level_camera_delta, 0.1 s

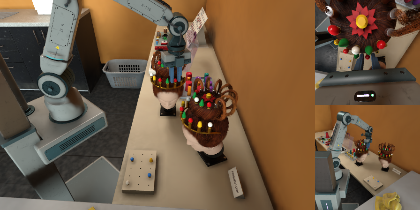R 65 436 745, 0 100 0, 95 0 31, 21. Base. Camera 674, -1 61 79, 100 2 0

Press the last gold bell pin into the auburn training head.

R500484500 B500500500
